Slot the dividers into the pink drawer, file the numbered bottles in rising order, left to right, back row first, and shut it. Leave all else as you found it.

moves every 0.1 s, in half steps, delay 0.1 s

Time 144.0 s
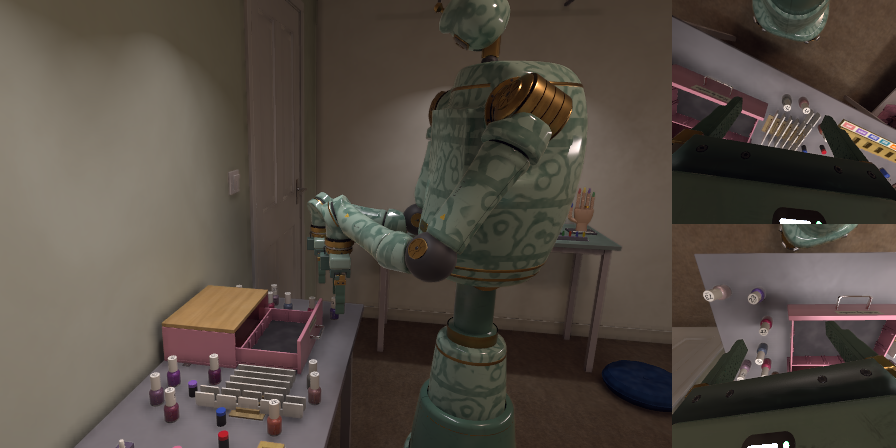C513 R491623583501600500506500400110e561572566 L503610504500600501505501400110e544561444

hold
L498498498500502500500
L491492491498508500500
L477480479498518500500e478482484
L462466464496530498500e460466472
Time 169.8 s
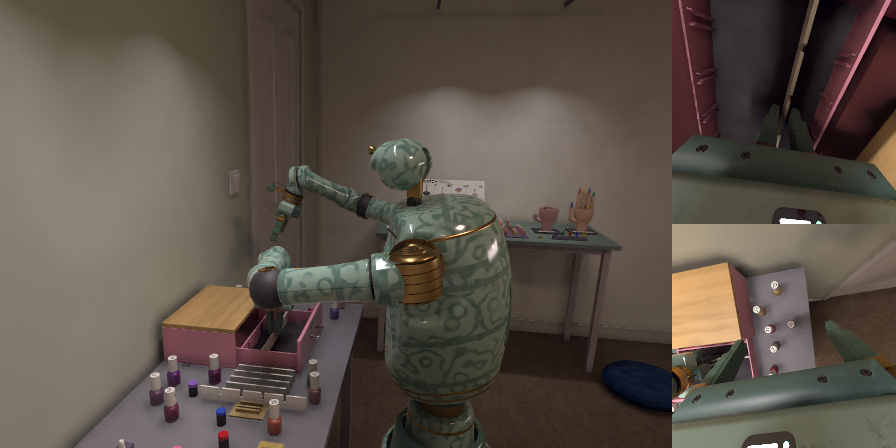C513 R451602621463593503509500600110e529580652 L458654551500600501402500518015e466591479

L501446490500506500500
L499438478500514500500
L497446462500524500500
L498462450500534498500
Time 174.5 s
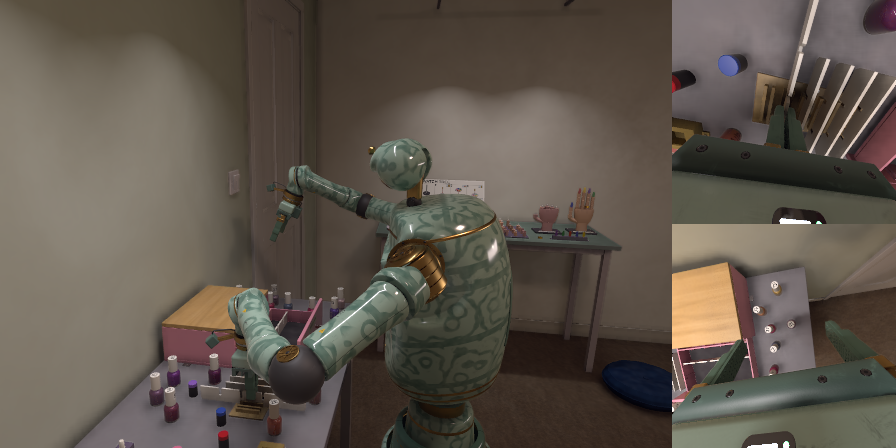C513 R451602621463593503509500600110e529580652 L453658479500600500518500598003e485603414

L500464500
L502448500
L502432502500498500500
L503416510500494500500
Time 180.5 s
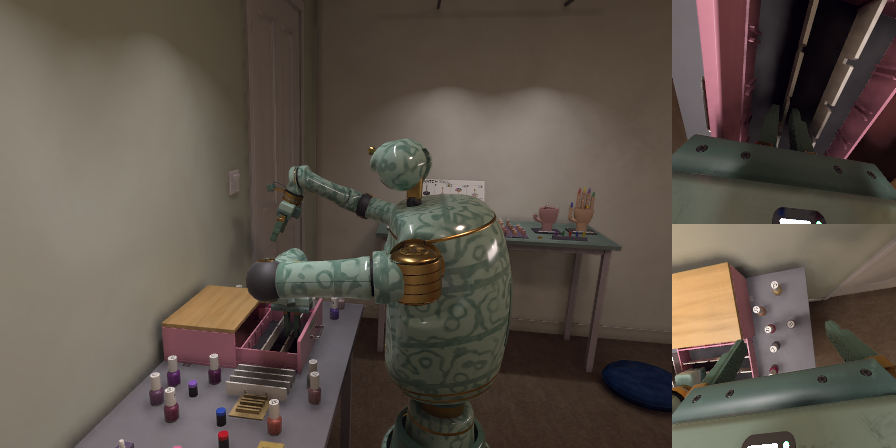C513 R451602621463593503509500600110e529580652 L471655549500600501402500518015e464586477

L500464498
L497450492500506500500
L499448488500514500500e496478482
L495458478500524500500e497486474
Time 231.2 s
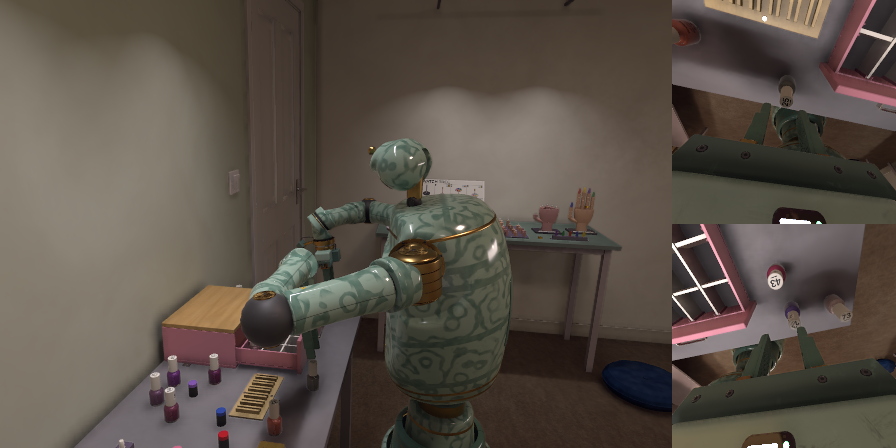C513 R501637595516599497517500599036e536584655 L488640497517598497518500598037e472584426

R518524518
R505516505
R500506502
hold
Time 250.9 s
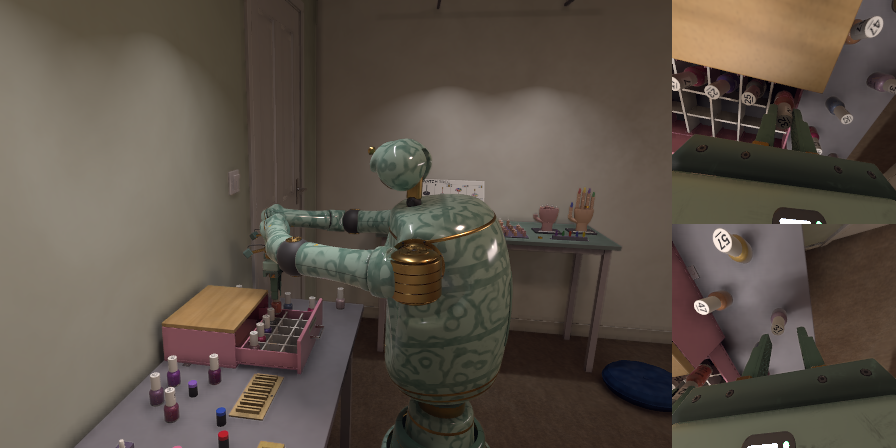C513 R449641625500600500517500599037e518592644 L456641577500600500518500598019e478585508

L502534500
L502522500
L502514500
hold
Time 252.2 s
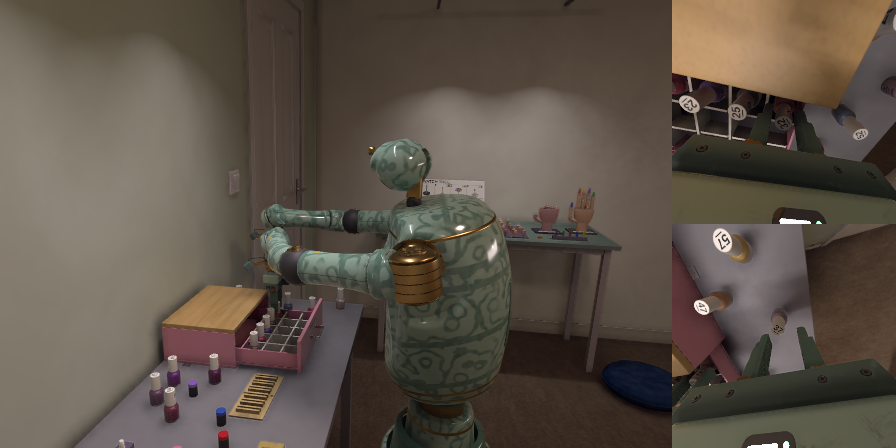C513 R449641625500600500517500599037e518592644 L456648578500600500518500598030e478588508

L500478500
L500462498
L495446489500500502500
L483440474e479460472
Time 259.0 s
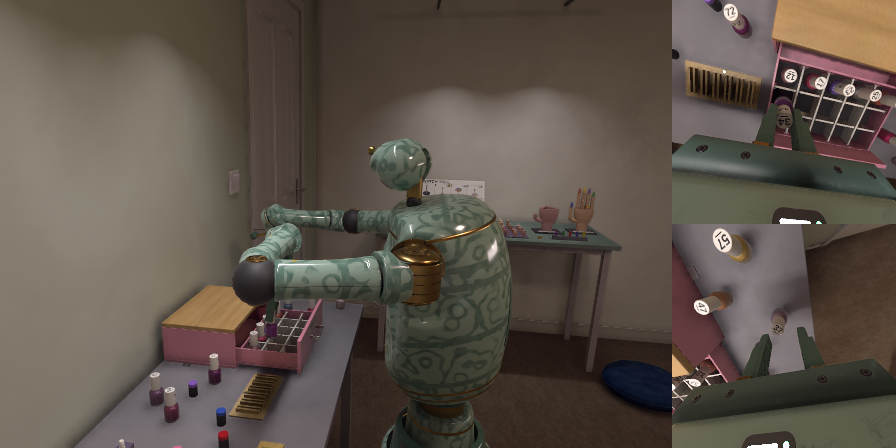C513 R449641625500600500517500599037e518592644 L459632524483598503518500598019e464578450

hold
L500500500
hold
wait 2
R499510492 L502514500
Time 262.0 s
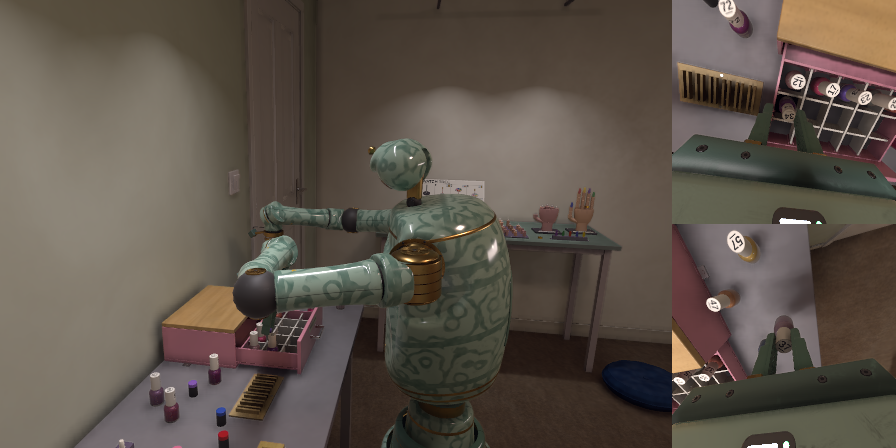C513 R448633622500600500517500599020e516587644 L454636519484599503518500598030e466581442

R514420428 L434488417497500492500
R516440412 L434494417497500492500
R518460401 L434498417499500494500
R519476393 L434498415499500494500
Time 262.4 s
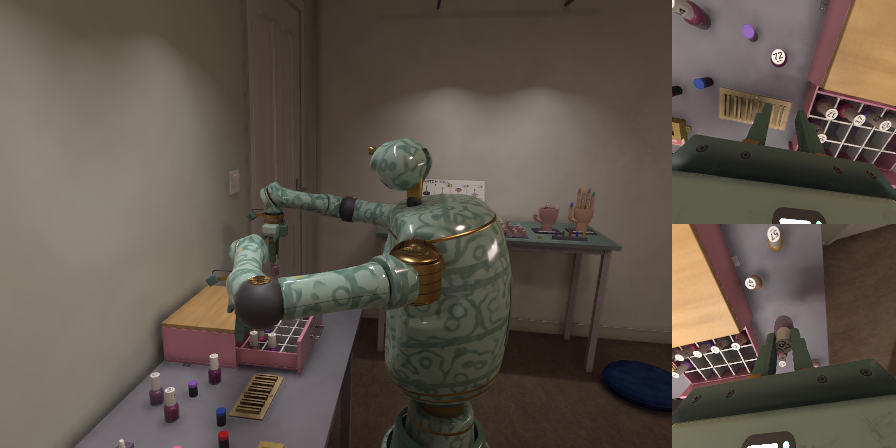C513 R451618606500600501517499599020e511578640 L440634502490599502518500598033e470581430

R519488391 L436500417497500494503
R519494391 L436500421497500494500
R521498393 L438502423499498494500
R521498393 L441504424499498494500
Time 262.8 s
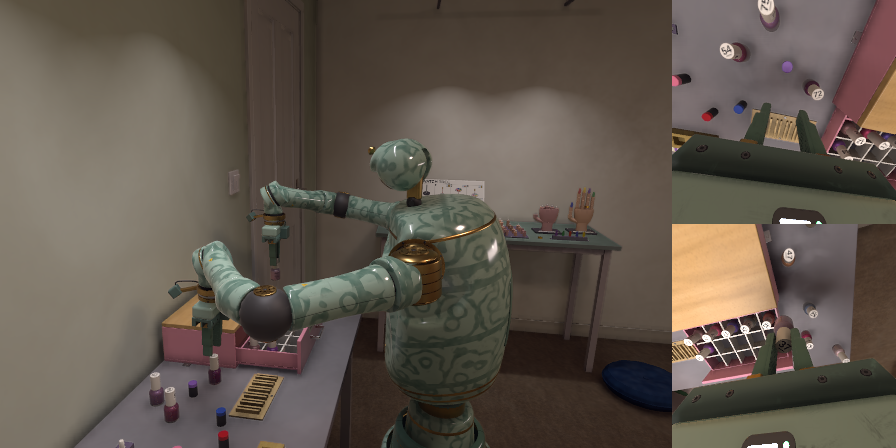C513 R454616584500600501517499599020e504574632 L426634485495600501518500598036e472582425

R519500391 L443506428498500496500
R518502395 L450512437498500496500
R518506397 L457516447498500496500
R519514403 L472522467
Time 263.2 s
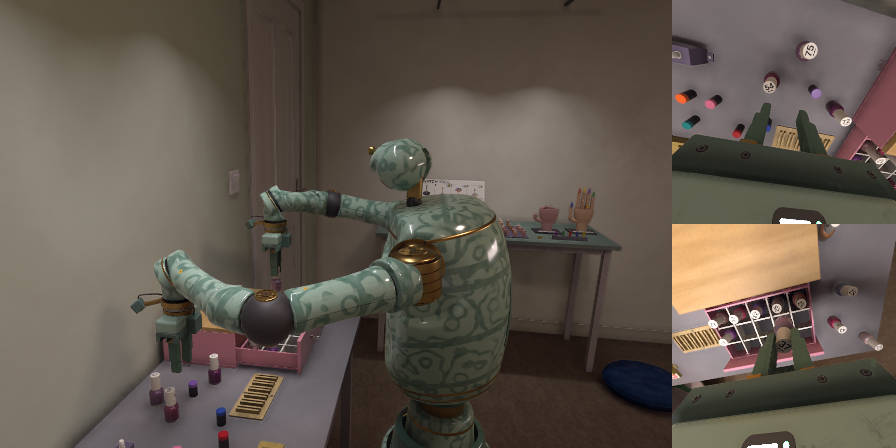C513 R458616561500600501517499599020e495572620 L414636470500600500518500598036e472584426

R517520409 L488524485
R515532422 L498514498
R514542432e480536450 L500504500
R510554448498500500500
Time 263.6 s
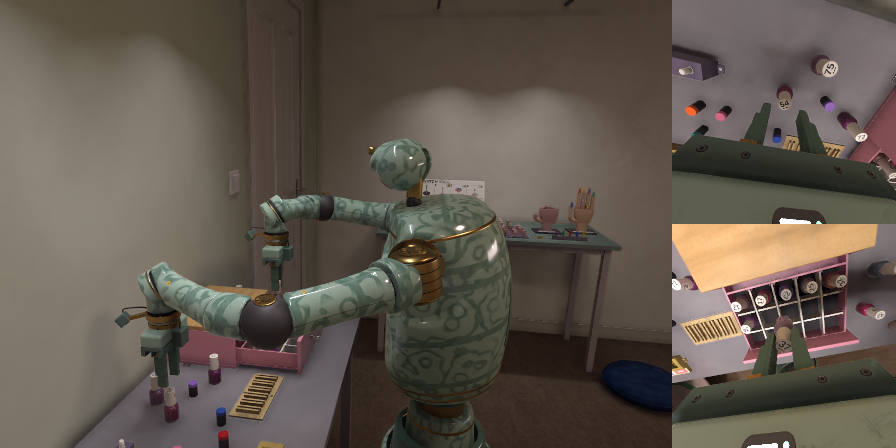C513 R461622543500600501517499599020e489575607 L411640467500600500518500598036e472586427

R506558467
R504550485
R503534494
R502518498
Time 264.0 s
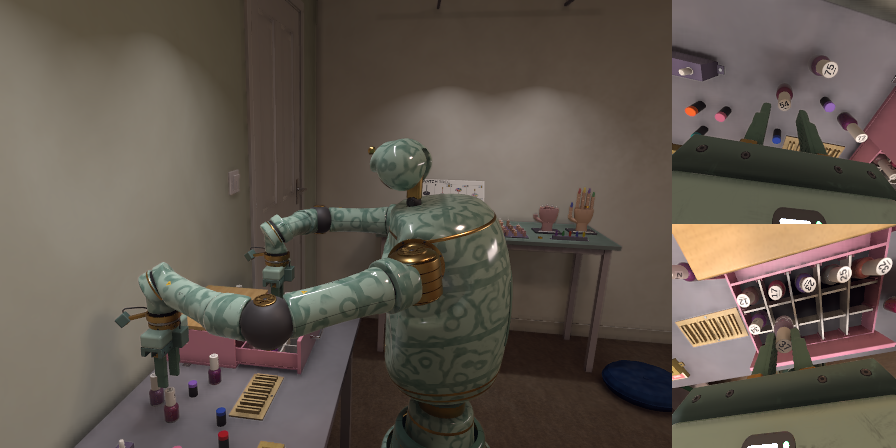C513 R462633537500600500517500599020e488584604 L411640467500600500518500598036e472586427

hold
hold
hold
hold
R500514500
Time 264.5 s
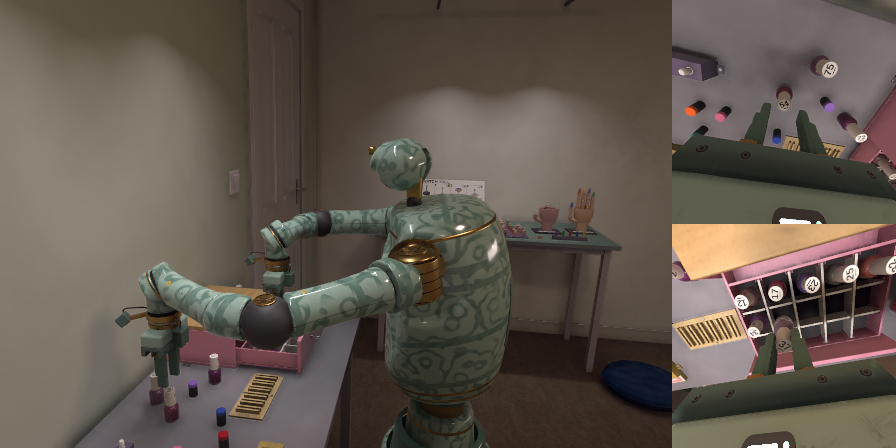C513 R462634536500600500516500599020e488584604 L411640467500600500518500598036e472586427

R500532500
R502548500
R502552500
R502548500
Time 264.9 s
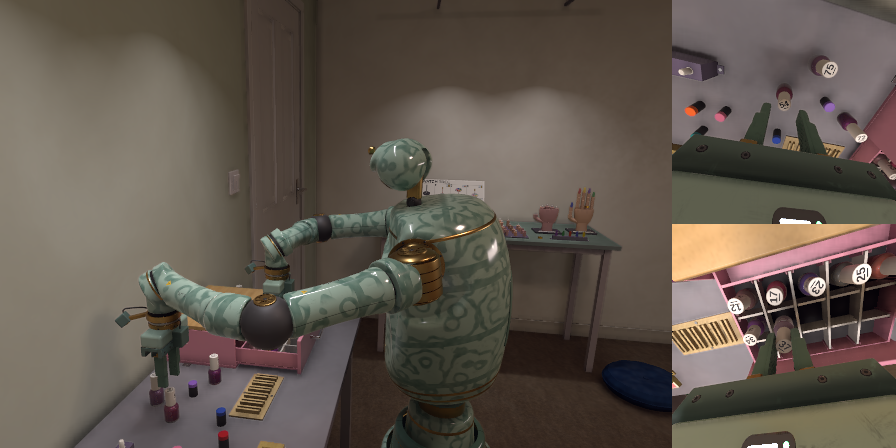C513 R462643536500600500516500599020e489591604 L411640467500600500518500598036e472586427

R500534500
R500522500
R502512500
R502506500
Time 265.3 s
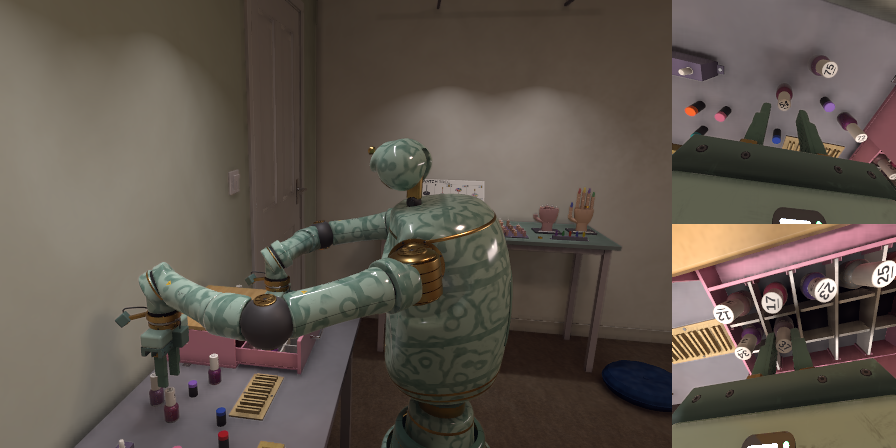C513 R462648536500600500516500599020e490594603 L411640467500600500518500598036e472586427

hold
hold
R502504502500502498511
hold
R500502500500500500500
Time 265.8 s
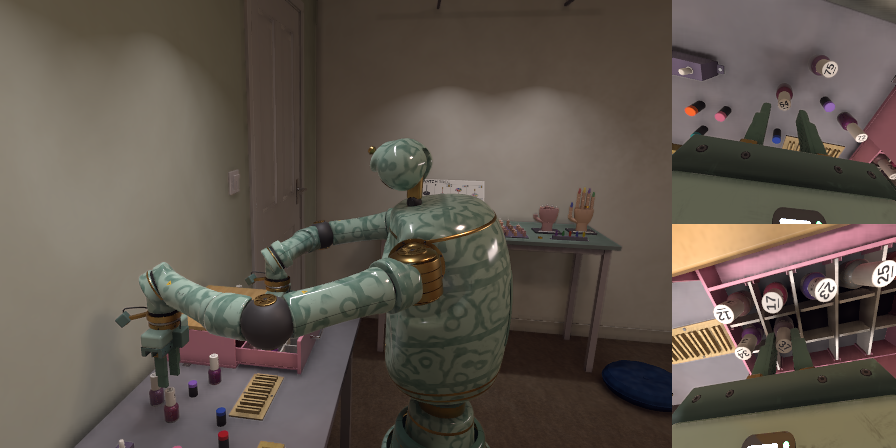C513 R462649536500600500517500599031e490595603 L411640467500600500518500598036e472586427

R500496500
R502494500
R502492500
R502480500
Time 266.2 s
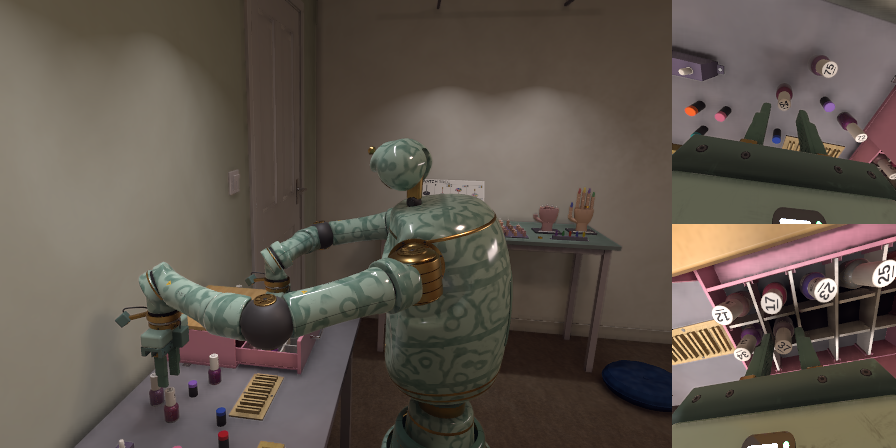C513 R462649536500600500517500599031e490594603 L411640467500600500518500598036e472586427

R502466502
R505454507
R508450519
R516456548
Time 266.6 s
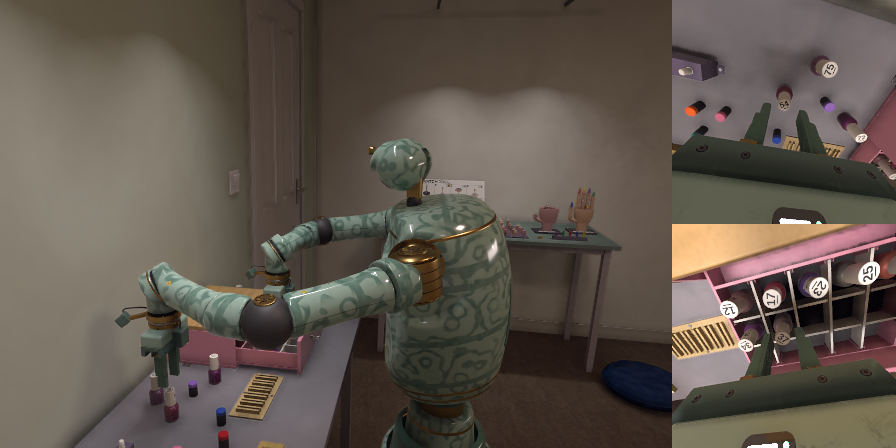C513 R463641537500600500517500599031e489588606 L411640467500600500518500598036e472586427

R527468575500500500503
R533480595
R536488600
R536494602
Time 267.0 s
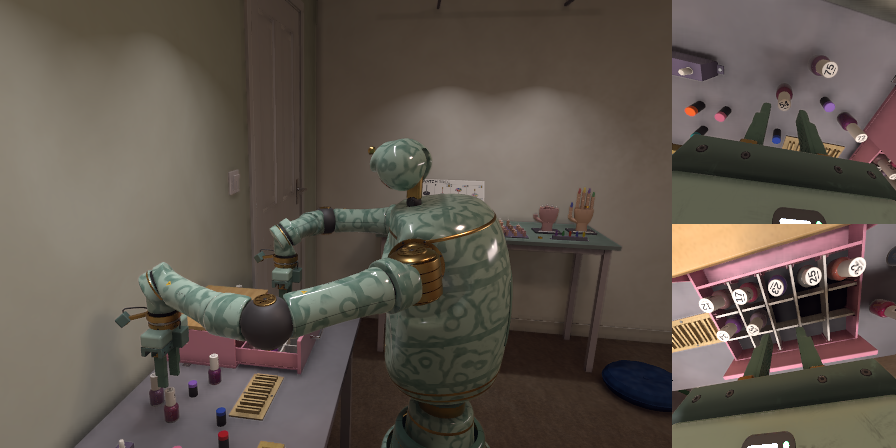C513 R468635554499600500517500599034e497584623 L411640467500600500518500598036e472586427

R538498602e565508587
R536500600
R536504596500500498503
R533506593
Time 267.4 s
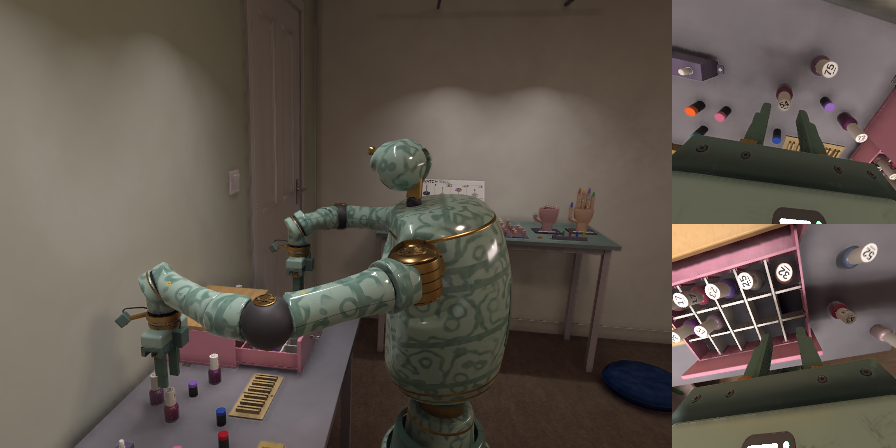C513 R475635574500600500517501599034e512586640 L411640467500600500518500598036e472586426

R533510589
R528514579502500500500
R524518568
R515522544
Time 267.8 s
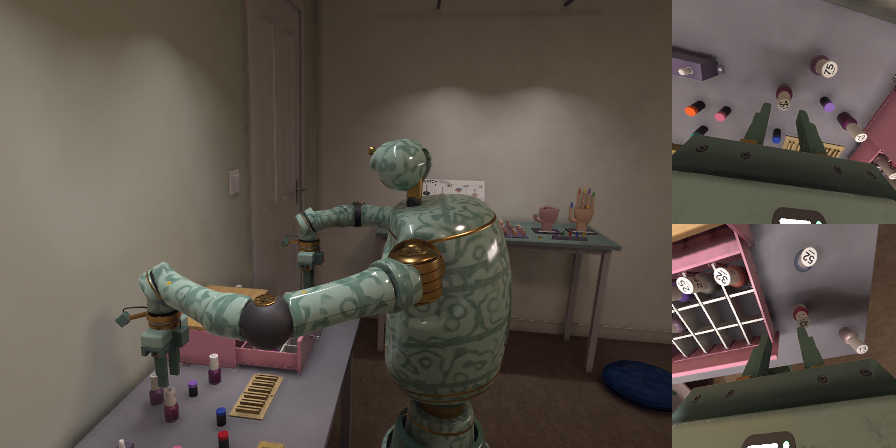C513 R482637592500600500517500599037e527587650 L411640467500600500518500598036e472586426

R508524519
R503516506
hold
hold
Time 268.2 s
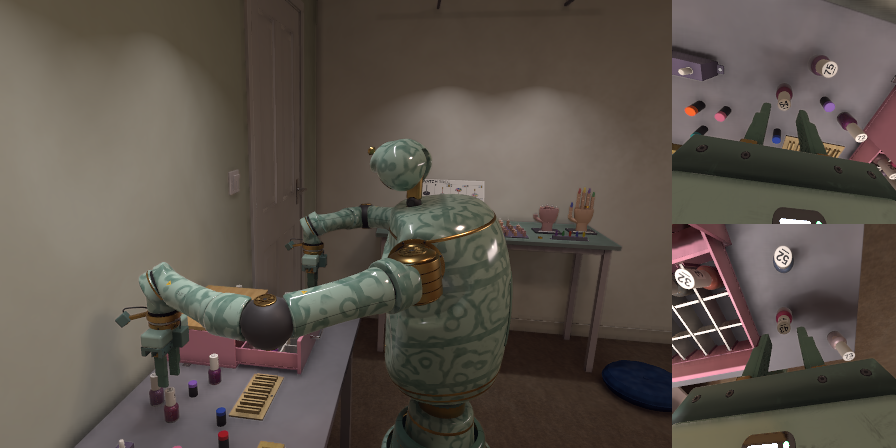C513 R483641596500600500517500599037e530589652 L411640467500600500518500598036e472586426

hold
hold
R500512500
R500526500
R500540500
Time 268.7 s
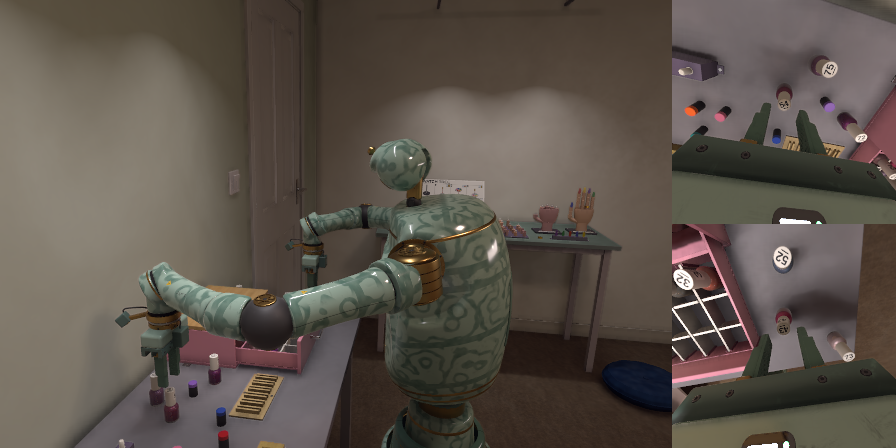C513 R483643596500600500517500599037e530590651 L411640467500600500518500598036e472586427

R500544500
R500538500
R500526500
R500514498
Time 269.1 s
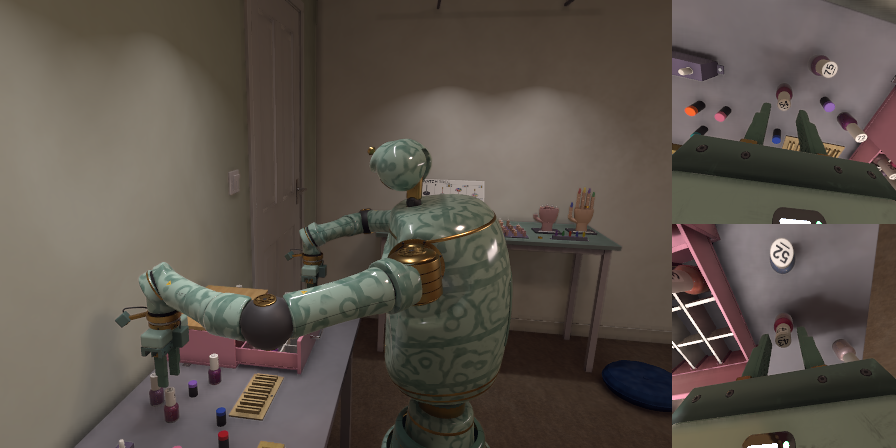C513 R483651596500600500517500599037e531594651 L411640467500600500518500598036e472586427

R502506498
hold
hold
R500498500500500500463
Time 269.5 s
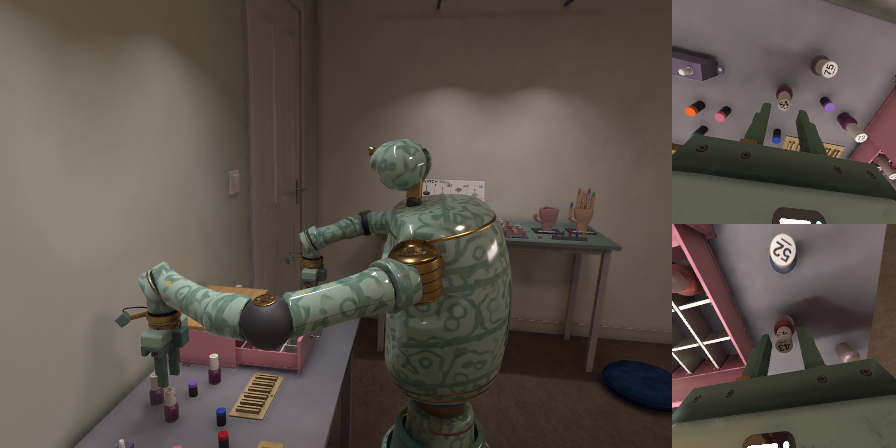C513 R483653596500600500517500599037e531595651 L411640467500600500518500598036e472586426

hold
hold
hold
R502496500
R502482500
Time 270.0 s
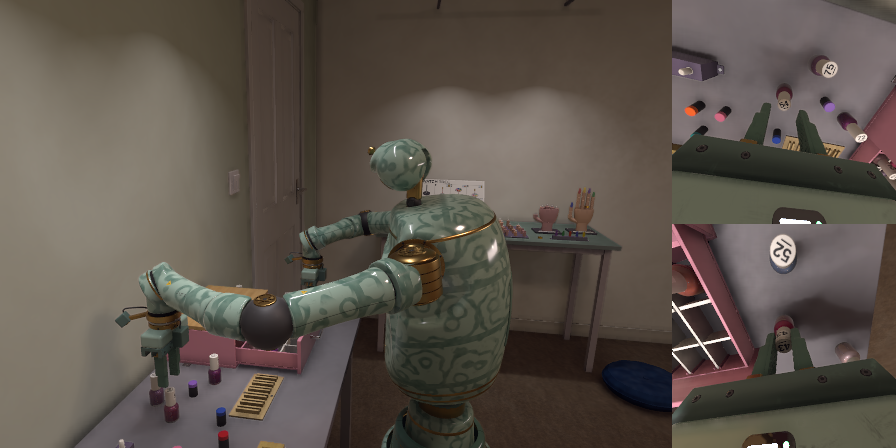C513 R483653596500600500517500599020e531595651 L411640467500600500518500598036e472586427

R500464500
R500438498
R499420492
R490416469
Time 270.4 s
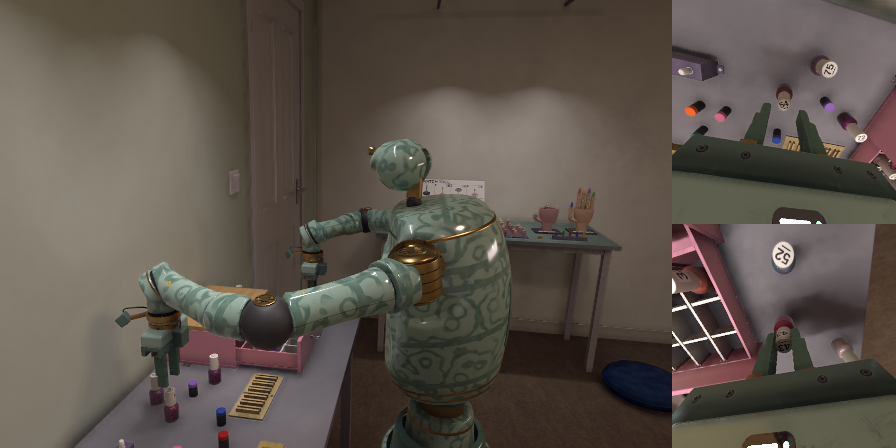C513 R483643596500600500517500599020e529589651 L411640467500600500518500598036e472586427

R479426442
R468444419
R465466406
R462484400
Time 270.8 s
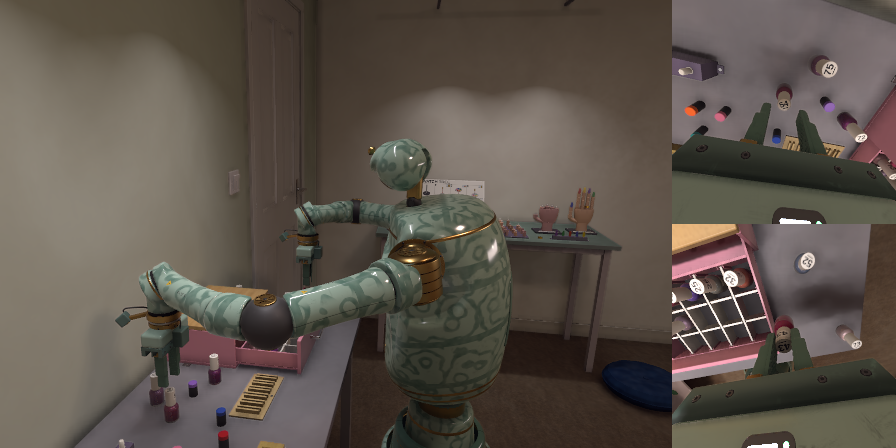C513 R478630583500600500517500599020e513581642 L411640467500600500518500598036e472586426

R462494400
R462500402
R465504408
R468512415
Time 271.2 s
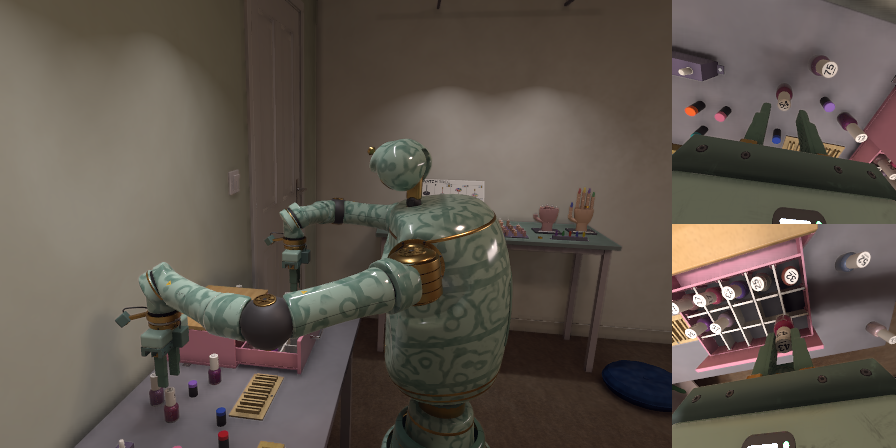C513 R469629562501600501517499599020e498580625 L411640467500600500518500598036e472586427

R473520429
R482524454
R491524479
R497518494
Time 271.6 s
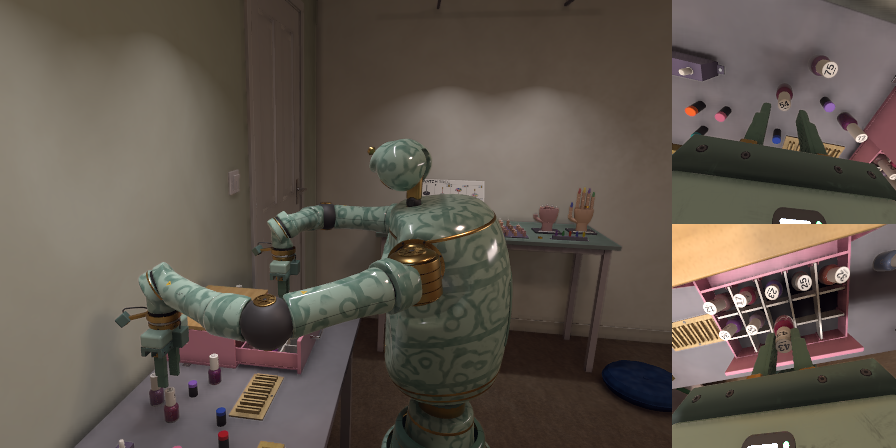C513 R464633549500600500517499599020e493583616 L411640467500600500518500598036e472586427

hold
hold
hold
hold
R502514500
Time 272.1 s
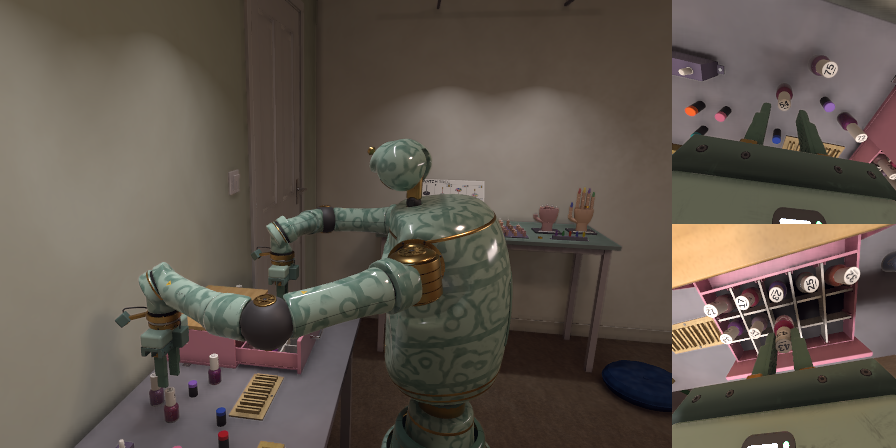C513 R464634549500600500517500599020e493584616 L411640467500600500518500598036e472586426

R504532500
R502548500
R502554500
R502546500e508542499
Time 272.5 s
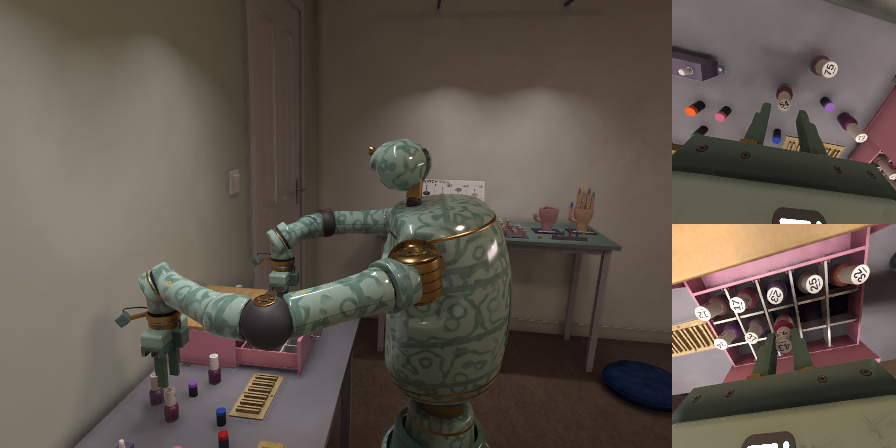C513 R464642549500600500517500599020e494590615 L411640467500600500518500598036e472586426

R502534500
R500522500
R500514500
R502506500
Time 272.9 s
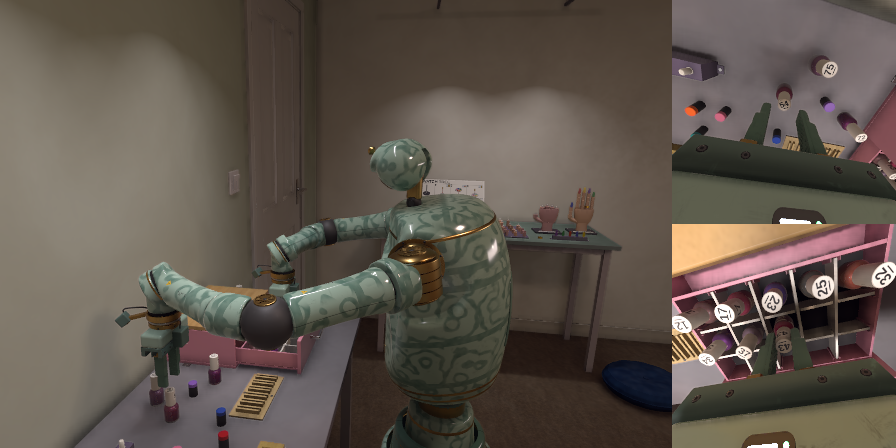C513 R464649549500600500517500599020e495595615 L411640467500600500518500598036e472586427

hold
hold
hold
R500504502500500500511
R500502502
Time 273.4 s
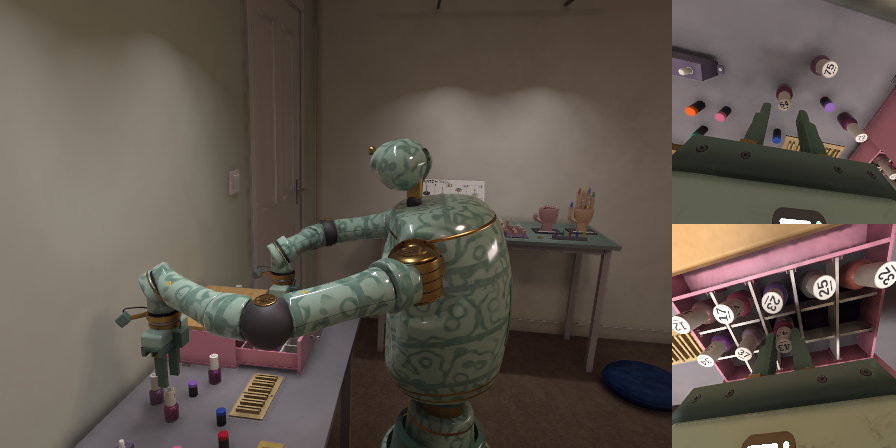C513 R464649549500600500517500599020e495595615 L411640467500600500518500598036e472586427

hold
R502496500
R502494500
R502492500
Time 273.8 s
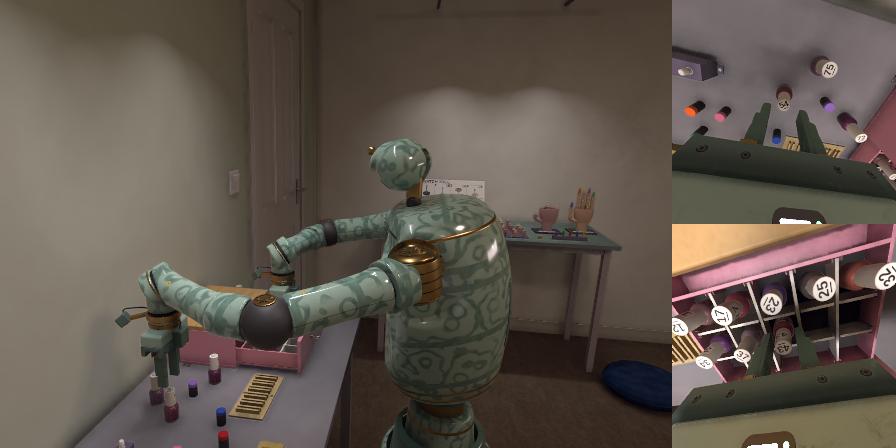C513 R465649549500600500517500599031e495595615 L411640467500600500518500598036e472586427

R502480500
R500466500
R497450506
R490442517
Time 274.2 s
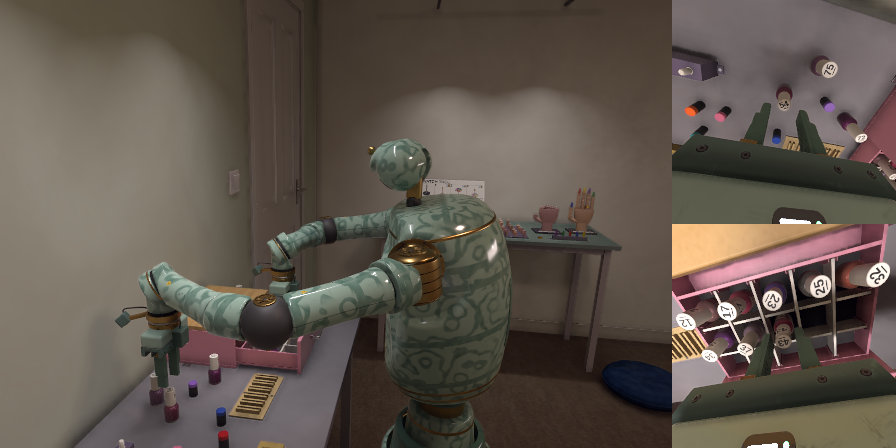C513 R464644549500600500517500599031e494591616 L411640467500600500518500598036e472586427

R473446544
R458458567500500500503
R446472585
R442484587
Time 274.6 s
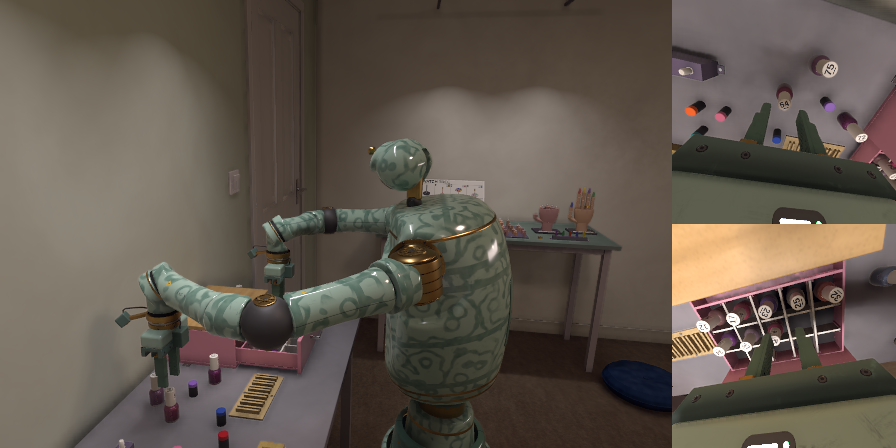C513 R458634560500600500517500599034e497585622 L411640467500600500518500598036e472586427

R442492589
R442496589
R442498591
R442498589500500502503
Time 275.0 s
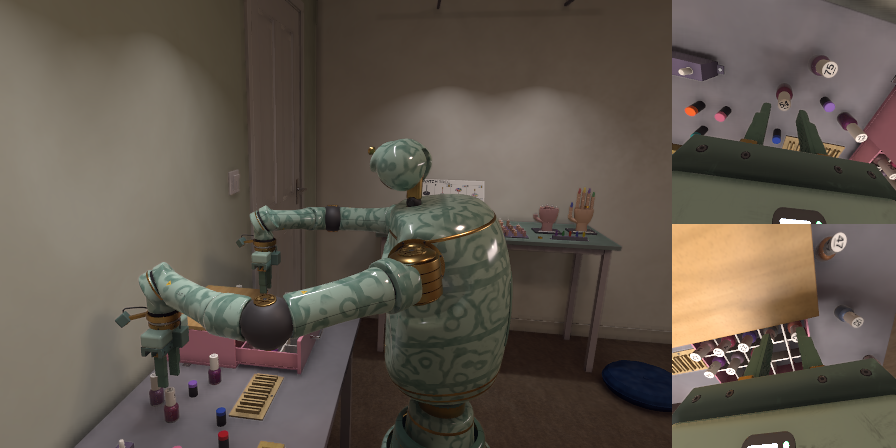C513 R445632579500600500517500599034e500586627 L411640467500600500518500598036e472586426

R442502589
R446508585
R454522570
R464536555
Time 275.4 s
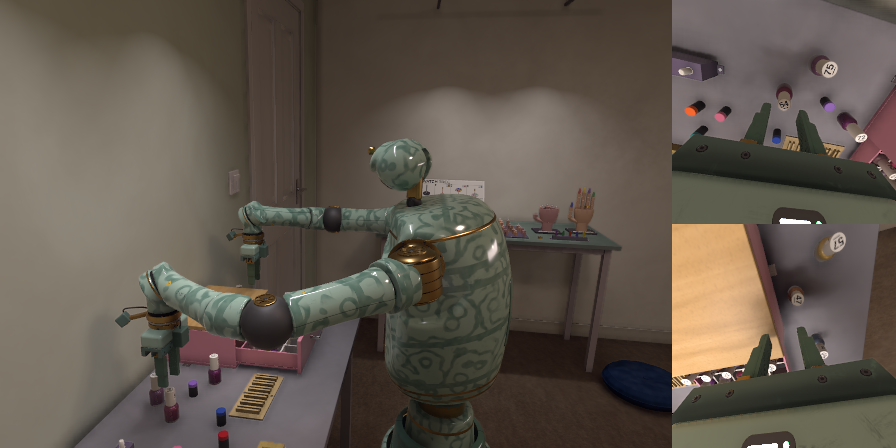C513 R434634597500600499517501599037e499588626 L411640467500600500518500598036e472586426

R479538531
R491530511
R498518500
hold
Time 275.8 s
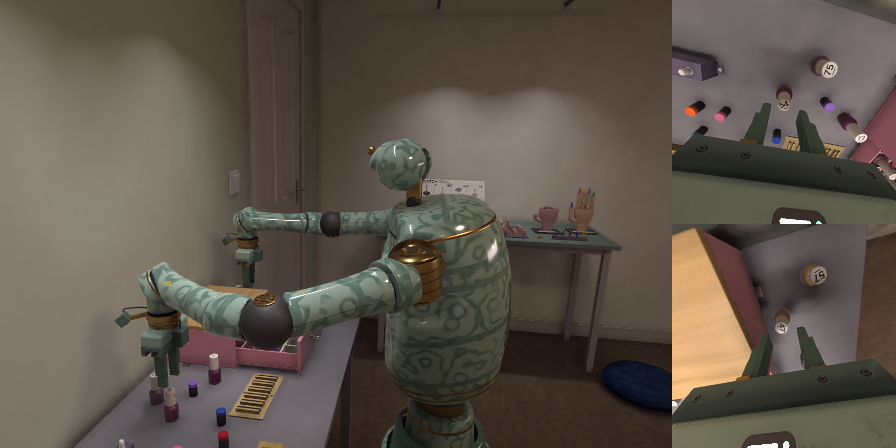C513 R430641603500600499517500599037e499591624 L411640467500600500518500598036e472586427

hold
hold
hold
R502512496
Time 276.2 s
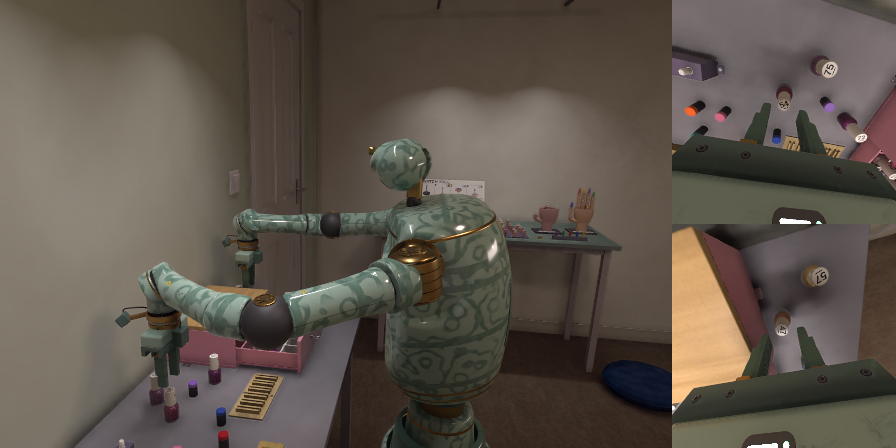C513 R430641603500600500517500599037e499591624 L411640467500600500518500598036e472586427

R499526494
R499540494
R500544496
R502540498
